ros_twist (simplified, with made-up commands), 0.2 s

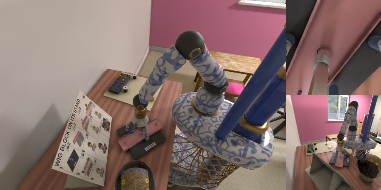R 322 288 33, 1 -1 -100, 92 -39 2, 121, tips 0 -72 147, 57 34 147, -57 34 147. Base. Camera 51 697 823, 37 -59 -71, -84 -55 2

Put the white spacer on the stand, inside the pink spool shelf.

twist: {linear: {x: 0.000, y: 0.001, z: 0.044}, angular: {x: 0.00, y: 0.00, z: 0.00}}
gripper: {position: 0.119}
thumb: {thumb_x: 0.000, thumb_y: 0.008, thumb_z: -0.002}
index: {index_x: 0.000, index_y: 0.000, index_z: 0.000}
middle: {middle_x: 0.000, middle_y: 0.000, middle_z: 0.000}
cmd_vel: {linear: {x: 0.000, y: 0.000}, angular: {z: 0.00}}
